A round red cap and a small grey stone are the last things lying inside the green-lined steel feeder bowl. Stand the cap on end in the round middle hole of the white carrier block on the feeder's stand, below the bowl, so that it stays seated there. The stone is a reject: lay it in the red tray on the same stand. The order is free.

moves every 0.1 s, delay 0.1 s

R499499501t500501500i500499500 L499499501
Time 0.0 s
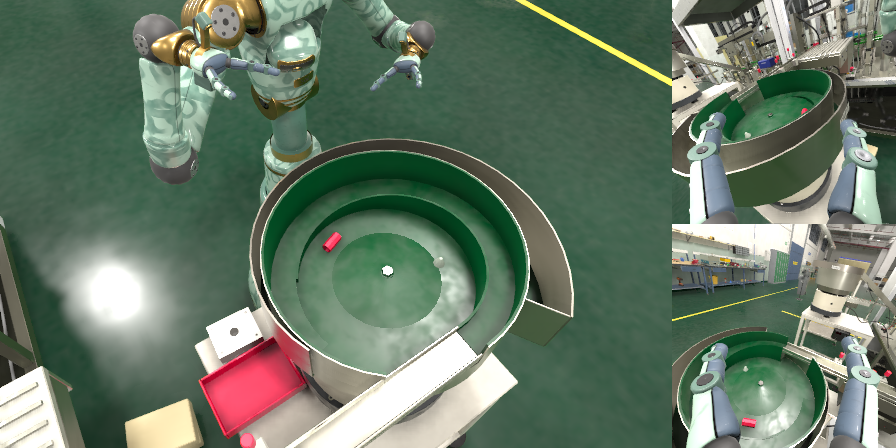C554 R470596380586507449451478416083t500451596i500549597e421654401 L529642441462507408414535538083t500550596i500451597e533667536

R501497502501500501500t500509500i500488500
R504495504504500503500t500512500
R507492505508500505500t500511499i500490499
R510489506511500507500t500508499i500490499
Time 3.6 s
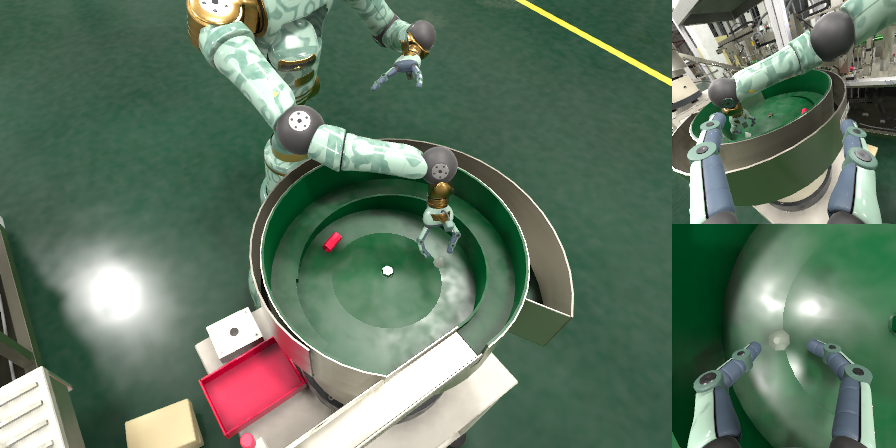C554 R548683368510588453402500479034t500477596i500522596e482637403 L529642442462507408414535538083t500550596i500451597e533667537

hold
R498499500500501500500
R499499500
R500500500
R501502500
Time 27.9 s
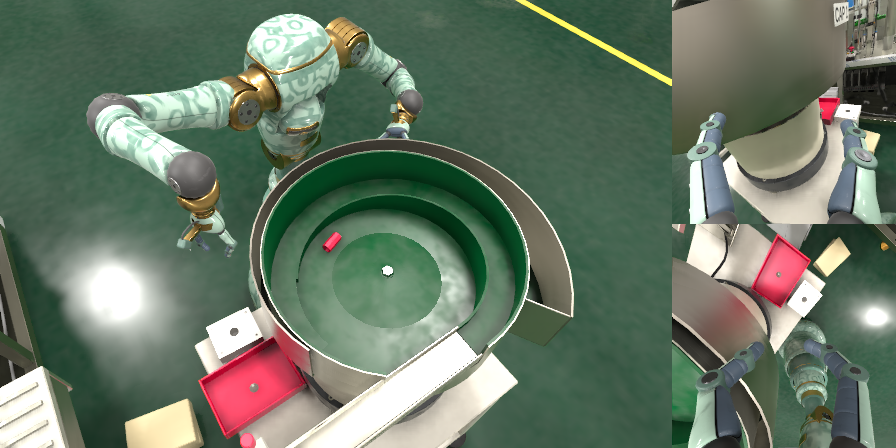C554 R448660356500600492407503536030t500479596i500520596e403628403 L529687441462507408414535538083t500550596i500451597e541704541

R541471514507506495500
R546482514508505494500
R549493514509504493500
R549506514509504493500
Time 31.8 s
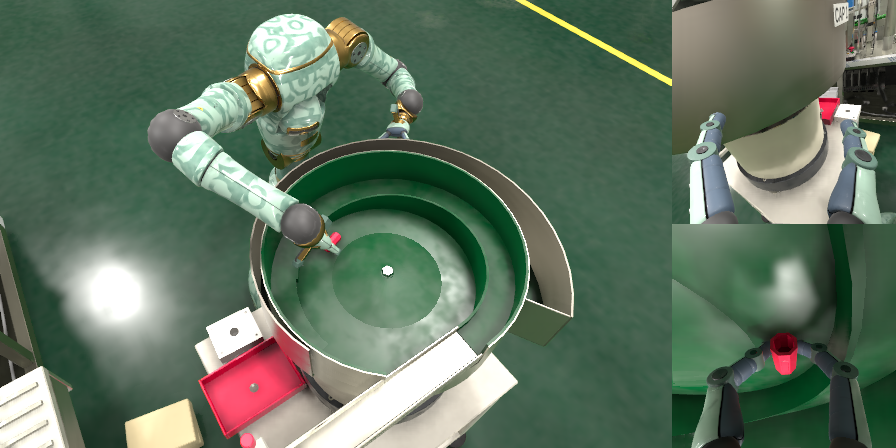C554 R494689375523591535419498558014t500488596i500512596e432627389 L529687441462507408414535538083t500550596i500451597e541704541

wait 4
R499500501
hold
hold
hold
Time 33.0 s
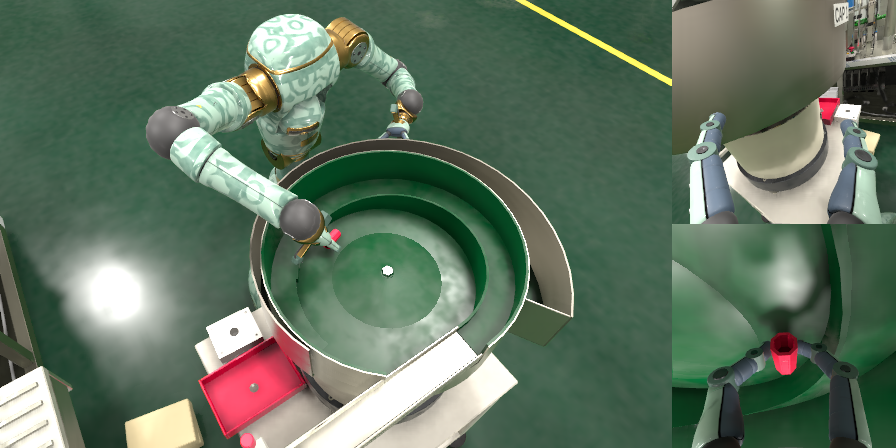C554 R494684375523591535419498558014t500488596i500512596e432626390 L529687441462507408414535538083t500550596i500451597e541704541

R499454506495498500500
R497449508493498500500
R492447509491497501500
R485449510489497502500
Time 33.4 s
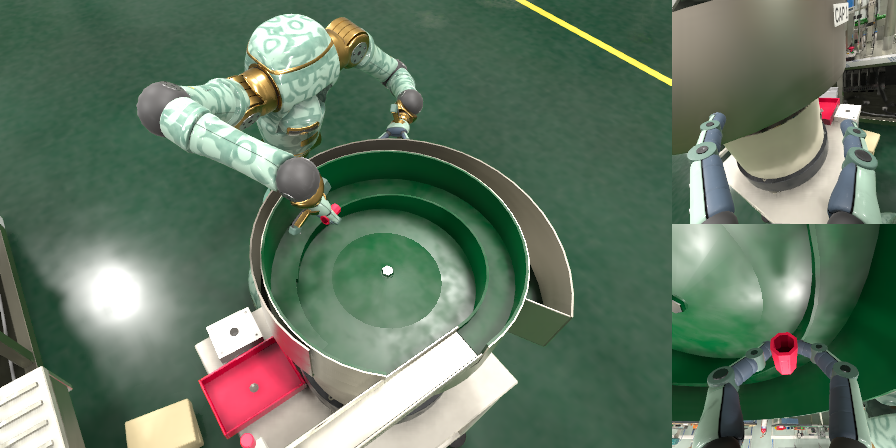C554 R493665377522594527417503556014t500488596i500512596e429618395 L529687441462507408414535538083t500550596i500451597e541704541

R473457510487498503500
R462468509486499505500
R453483507486500506500
R448495506487501507500
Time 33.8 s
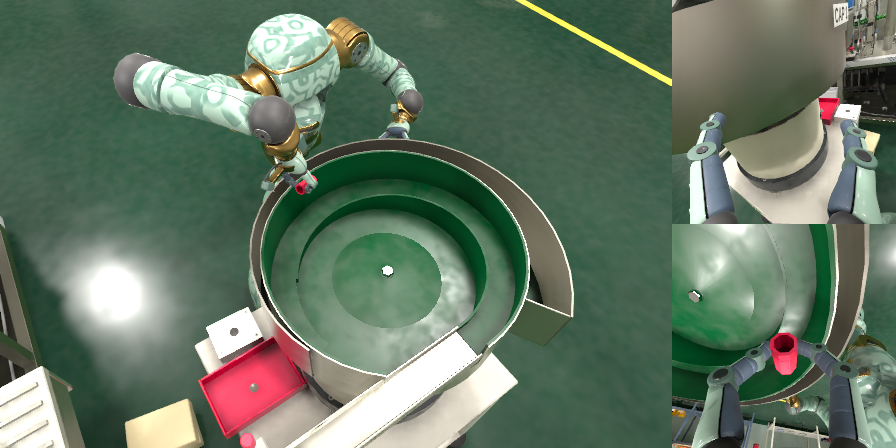C554 R481649380516598509415509552014t500488596i500512596e420612404 L529687441462507408414535538083t500550596i500451597e541704541

R447505504488502507500
R447512502489502507500
R449517501490503506500
R451520501490503506500
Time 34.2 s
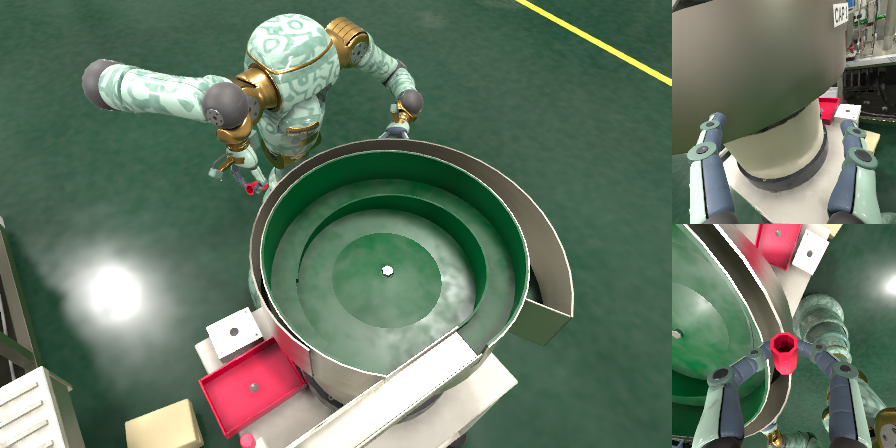C554 R458652381506600492416509553014t500488596i500512596e402619411 L529687441462507408414535538083t500550596i500451597e541704541

R453523501490503507500
R455526500490503507500
R457530499491504507500
R458533498492505507500
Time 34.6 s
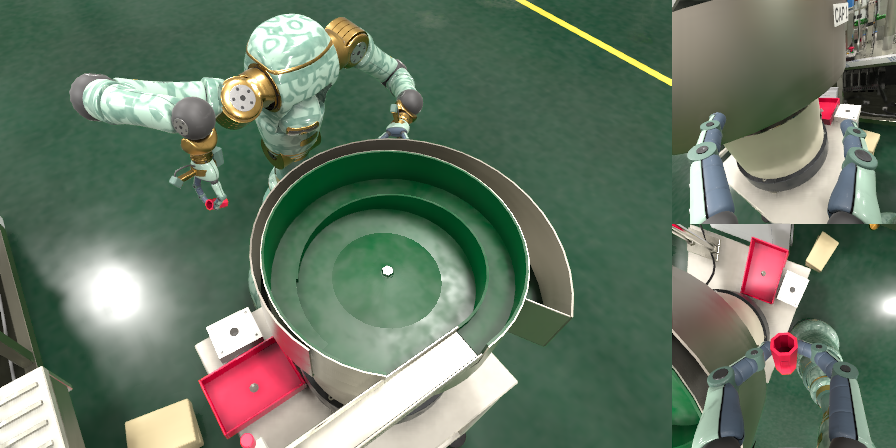C554 R439663380496597478417509556014t500488596i500512596e388631420 L529687441462507408414535538083t500550596i500451597e541704541

R461537497492505507500
R465540496492505507500
R470543494493506507500
R475546493493507506500
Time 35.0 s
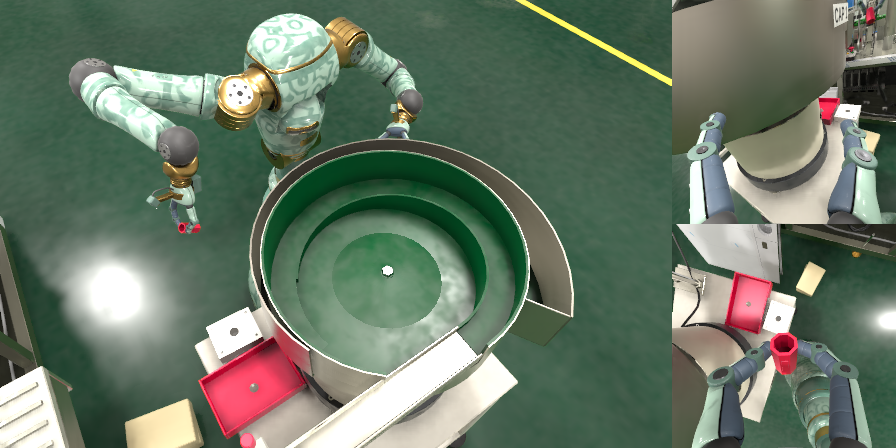C554 R423679378484593467421508561014t500488596i500512596e382633433 L529687441462507408414535538083t500550596i500451597e541704541

R480549492493507506500
R485550491494507507500
R490551490494507507500
R494551490494507507500
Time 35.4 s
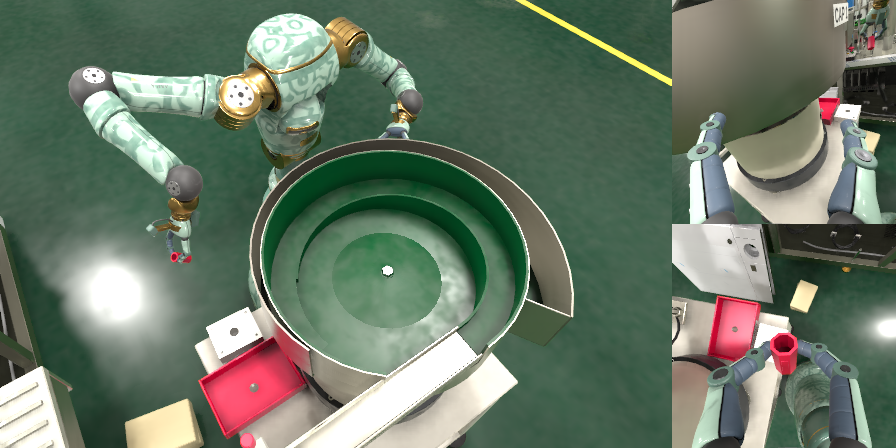C554 R415700374472588462427506568014t500488596i500512596e383635429 L529687441462507408414535538083t500550596i500451597e541704541

R500551490494507507500
R504551490493507508500
R509551490493507510500
R514550491492506511500
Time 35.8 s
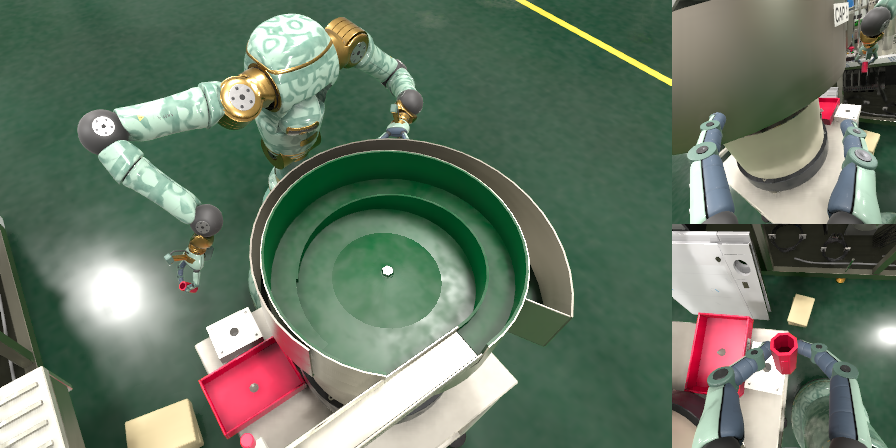C554 R415722369458580457434505575014t500488596i500512596e388646412 L529687441462507408414535538083t500550596i500451597e541704541

R520547492491506513500
R524543494491505514500
R527537497491504515500
R527532499491502516500
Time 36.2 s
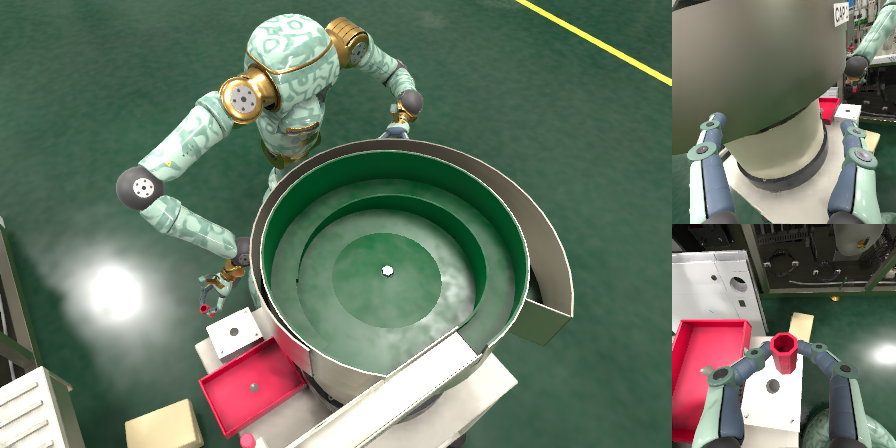C554 R424742366441565452439502579014t500488596i500512596e402667396 L529687441462507408414535538083t500550596i500451597e541704541

R524528501491501514500e543541490
R520525502493501512500e541533494
R513521501495500509500e534523496
R507517501497500506500e525515498
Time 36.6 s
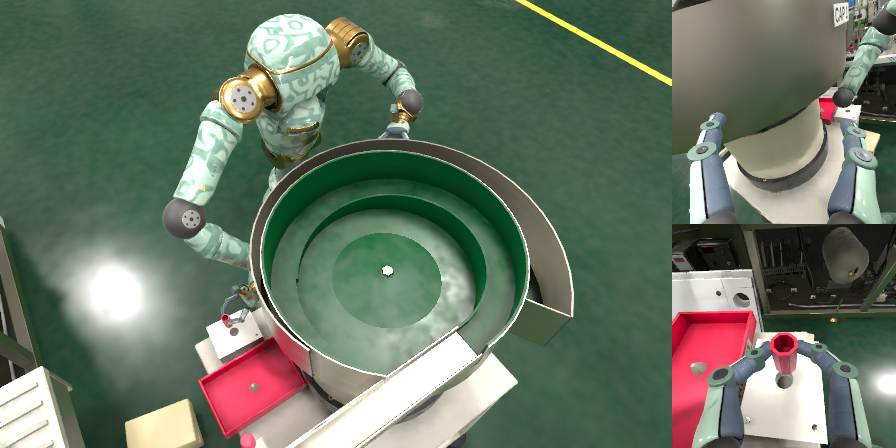C554 R433753366428546447441499580014t500488596i500512596e419685391 L529687441462507408414535538083t500550596i500451597e541704541

R502509501498500503500
hold
hold
hold
R500501500501500499500t500517491i500477489
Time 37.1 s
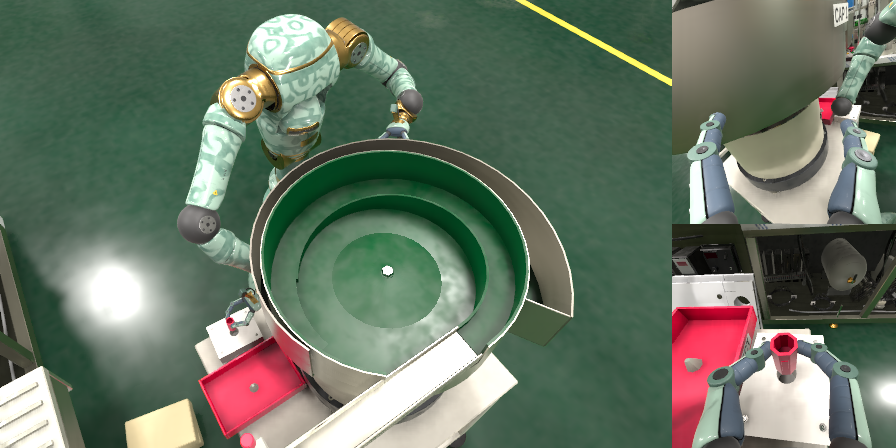C554 R434757366427542446440499580014t500488596i500512596e426689391 L529687441462507408414535538083t500550596i500451597e541704541

R499502500502500497500
R499503500503500496500
R499504500503500496500
R499504500503500496500t500516492i500475487
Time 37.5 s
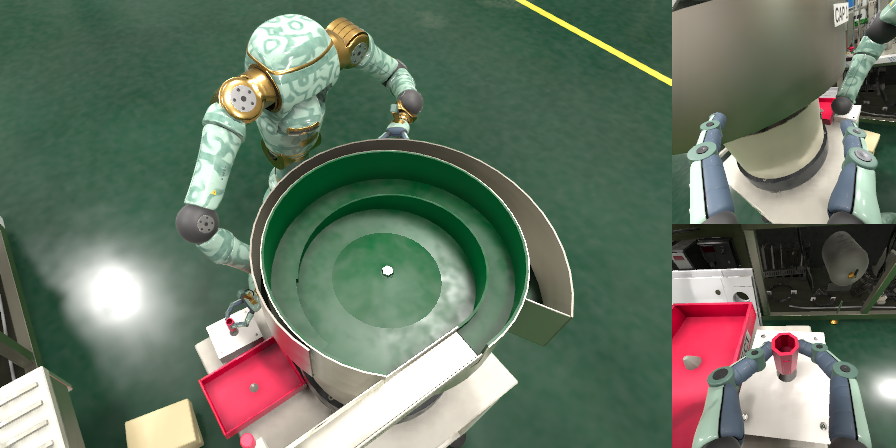C554 R434758365428545447441499580014t500489595i500513596e425689391 L529687441462507408414535538083t500550596i500451597e541704541

R498503500503500496500
R498503500503500496500
R499504500503500496500
R500504500
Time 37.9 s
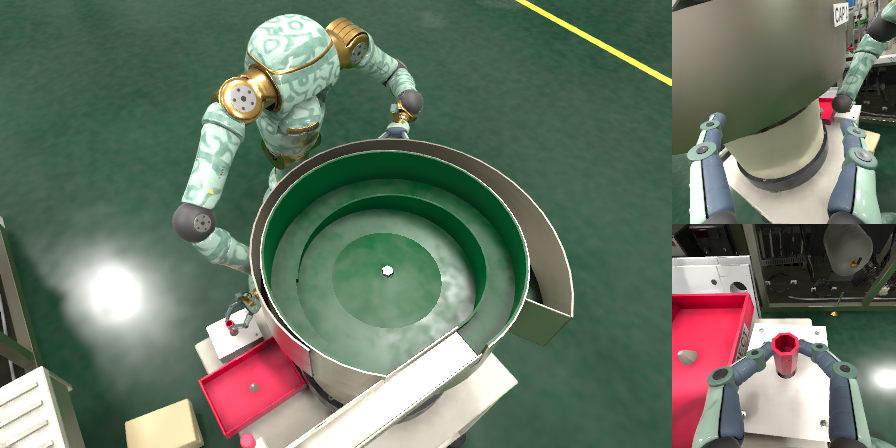C554 R433760365431552450440499580014t500489595i500513596e424688391 L529687441462507408414535538083t500550596i500451597e541704541

R499504500
R499503500
R499503500
R499502500
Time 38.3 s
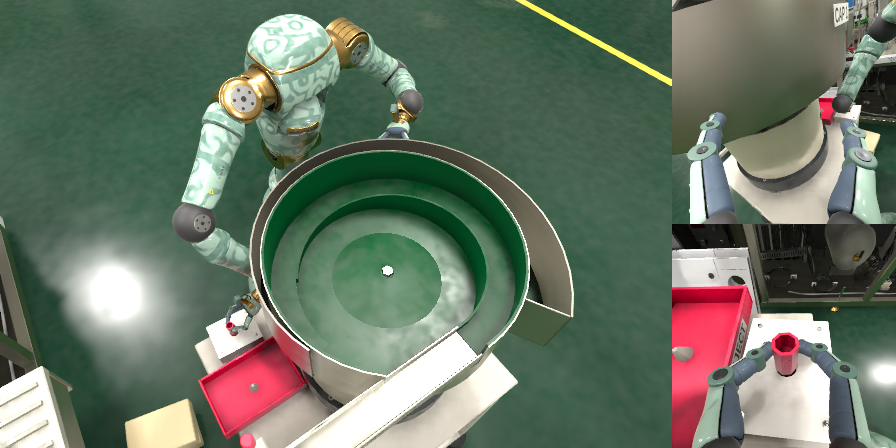C554 R433762365432554450440499580014t500489595i500513596e424689391 L529687441462507408414535538083t500550596i500451597e541704541

R498502500
R498502500
R500502501499500501500
R501503502498500503500
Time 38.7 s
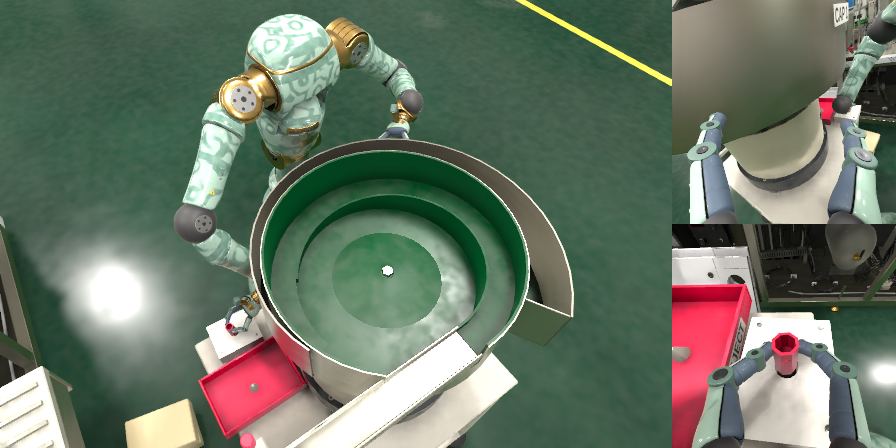C554 R433763364432554450440499580014t500489595i500513596e424689391 L529687441462507408414535538083t500550596i500451597e541704541

R502504502496500504500
R502504502495500505500
R502504503496500506500
R502504503497500505500e514507501
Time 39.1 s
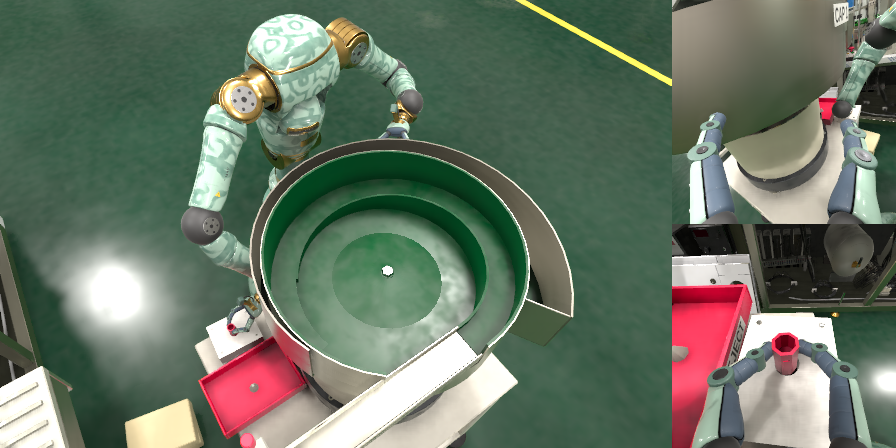C554 R433765365429548448440499580014t500489595i500513596e427693392 L529687441462507408414535538083t500550596i500451597e541704541

R501504502e512503499
R500504500e508502500
R499504500e505503501
R499504501499500500500
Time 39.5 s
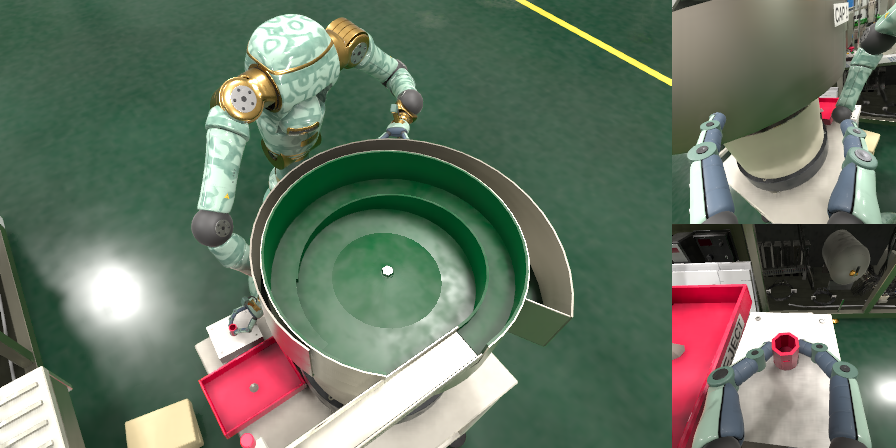C554 R434767365427543447441499580014t500489595i500513596e432694392 L529687441462507408414535538083t500550596i500451597e541704541

R500504501
R500504501
R500505501
hold
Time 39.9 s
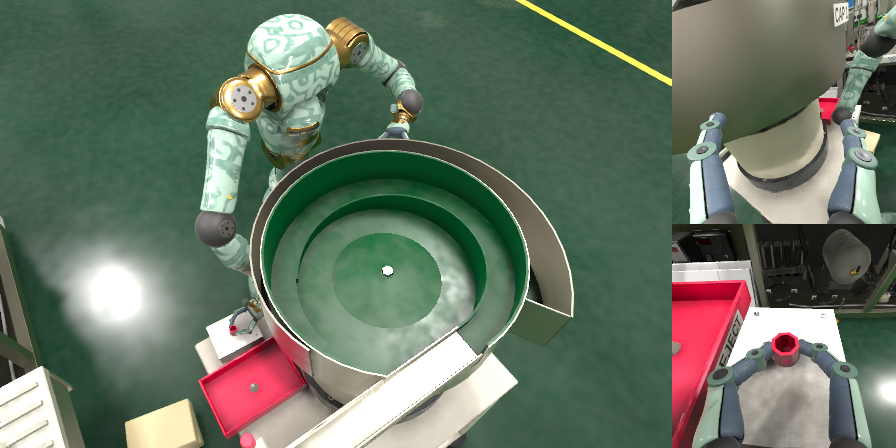C554 R434769365427543446441499580014t500489595i500513596e433696393 L529687441462507408414535538083t500550596i500451597e541704541

hold
hold
Rt500508497i500486494
Rt500499500i500499500
Rt500498500i500502500
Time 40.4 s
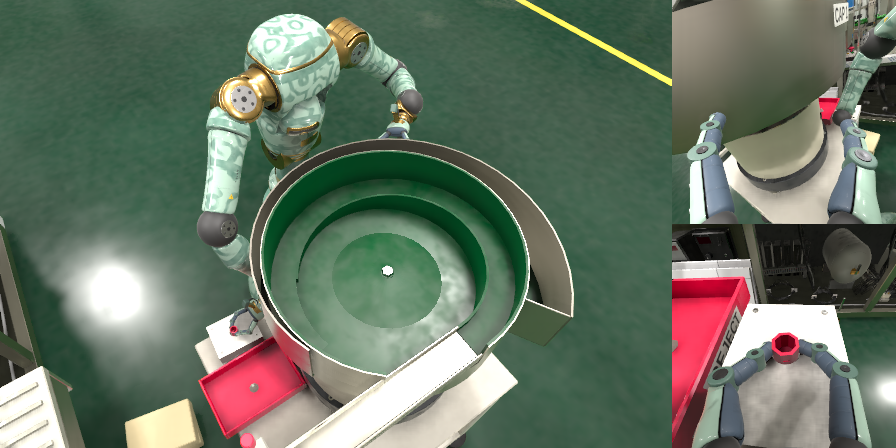C554 R434770365427543446441499580014t500488595i500513597e434697393 L529687441462507408414535538083t500550596i500451597e541704541

Rt500497500i500504500
Rt500490500i500510500
Rt500489501i500510500
Rt500492501i500507500
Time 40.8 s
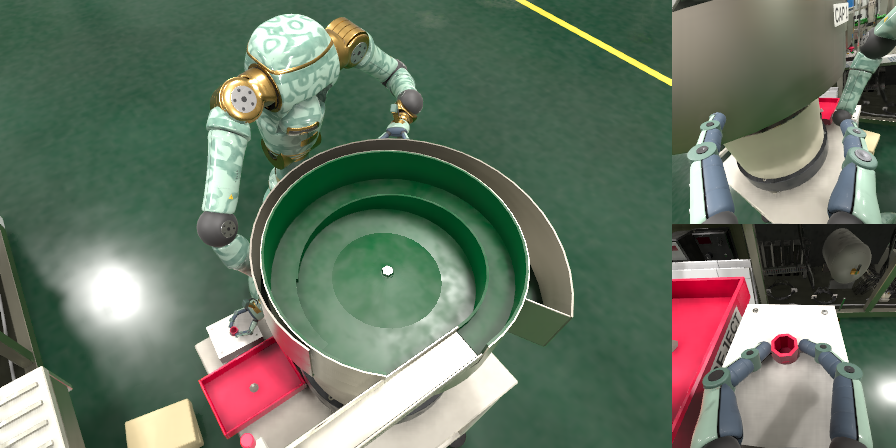C554 R434769365427543446441499580024t500483596i500518597e434697393 L529687441462507408414535538083t500550596i500451597e541704541

hold
hold
hold
R502498502
R505493505
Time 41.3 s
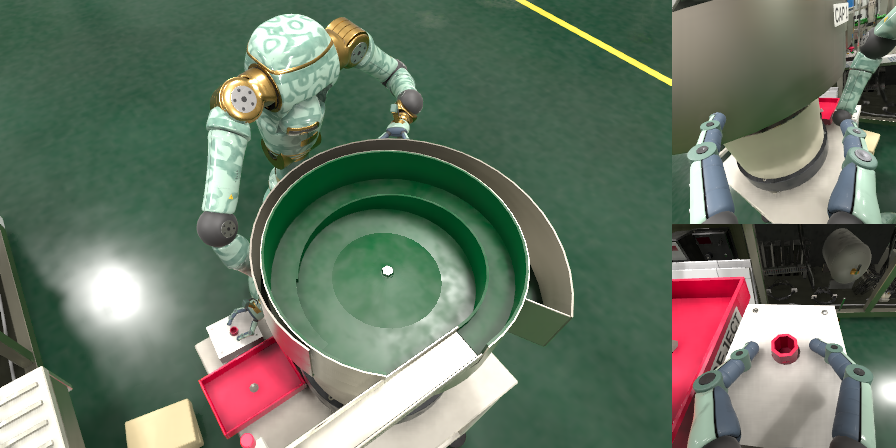C554 R434769365427543446441499580038t500475597i500524597e434697393 L529687441462507408414535538083t500550596i500451597e541704541

R510486508e504491493
R514479511e505487490
R515476512e506485490
R515475512500500501500e504486492
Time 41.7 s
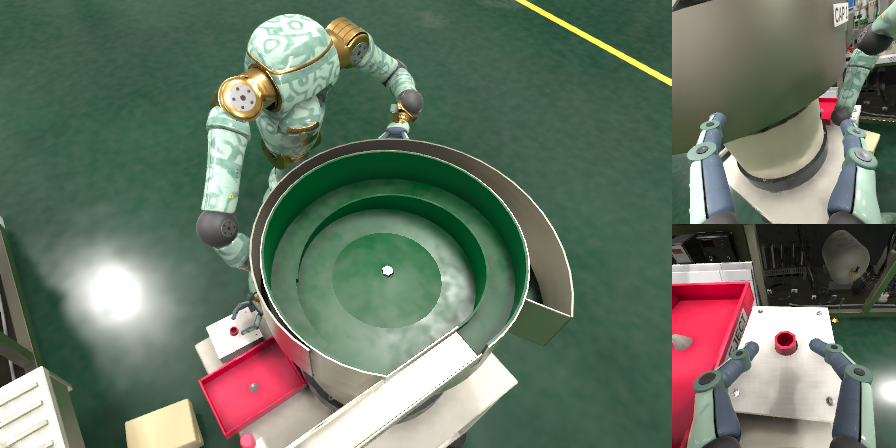C554 R438764368427543446440499580038t500475597i500524597e435693391 L529687441462507408414535538083t500550596i500451597e541704541

R512478510e503490494
R509484508e503492495
R505490505e503494497
hold
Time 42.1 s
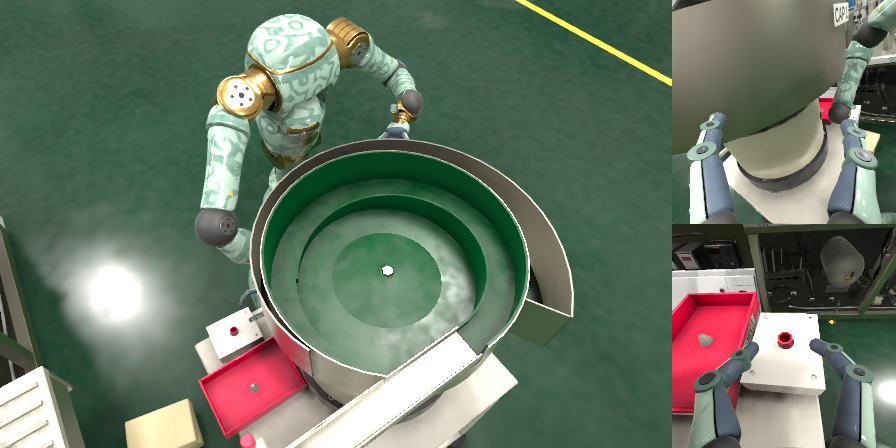C554 R443756372427542446440499580038t500475597i500524597e436688388 L529687441462507408414535538083t500550596i500451597e541704541

hold
R500500501
hold
hold
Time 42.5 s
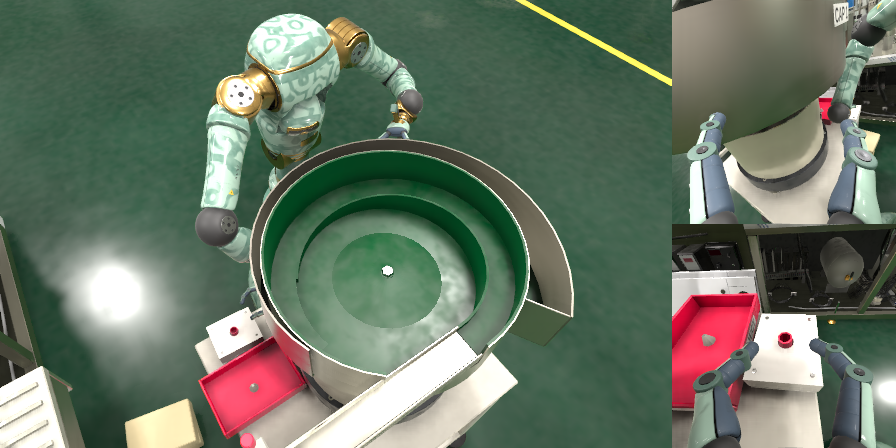C554 R444755373427542446440499580038t500475597i500524597e436688388 L529687441462507408414535538083t500550596i500451597e541704541

hold
hold
hold
hold
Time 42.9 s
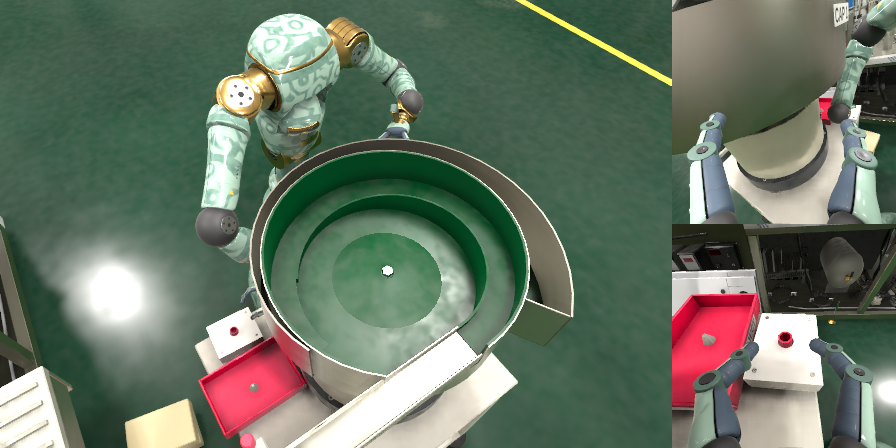C554 R444755373427542446441499580038t500475597i500524597e436688388 L529687441462507408414535538083t500550596i500451597e541704541

hold
hold
hold
hold
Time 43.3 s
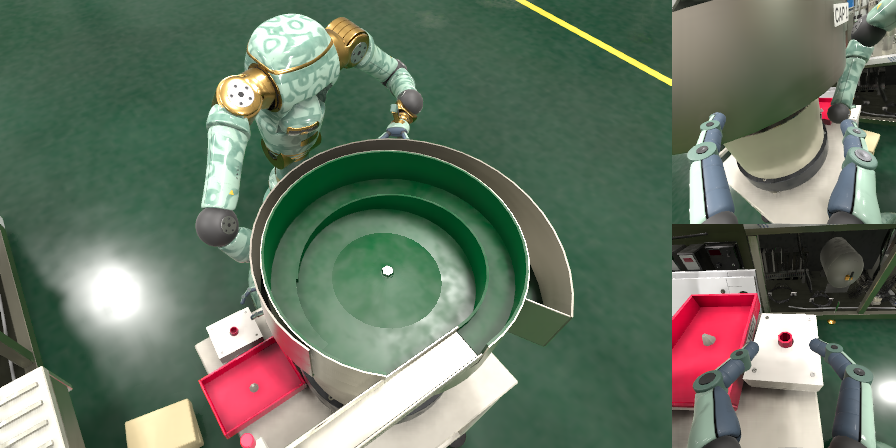C554 R444755373427542446441499580038t500475597i500524597e436688388 L529687441462507408414535538083t500550596i500451597e541704541

done
